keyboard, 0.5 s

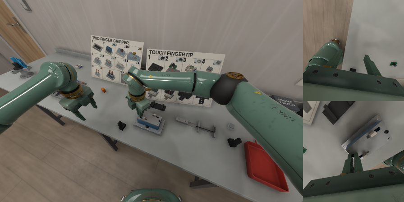R -58 431 303, -1 100 -1, 66 0 -75, 7. L -300 402 289, 0 100 0, 38 0 92, 66. Base. Head 0 48. Camera 503, 0 75 67, 100 0 0

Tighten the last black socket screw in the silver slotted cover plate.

R> d1 s1 e21 x7
